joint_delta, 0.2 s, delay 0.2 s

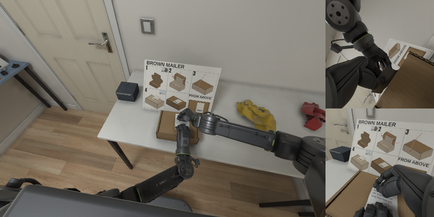R joints 57 38 -92 102 17 -38 108, 514 -23 107, 2 57 -82, 100 -3 0, 0, tips 11 41 101, 21 41 104, 2 42 106, -11 55 102, -23 43 92. L joints 3 -1 -56 79 -100 -62 87, 469 -42 97, 84 23 -49, -53 17 -83, 0, tips 13 -36 103, 17 -45 105, 3 -43 105, -10 -39 101, -23 -41 92. Torso joints 820. Base. Head 8 52. Camera 128 9 683, 61 9 -79, 14 -99 0

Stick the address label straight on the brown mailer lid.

R479494504482479512504500t496498501i500500500m500500499r500500500l500499500 L500500500500500501500500t500490496i499508496m500503498r500501500l500500500 B500500500
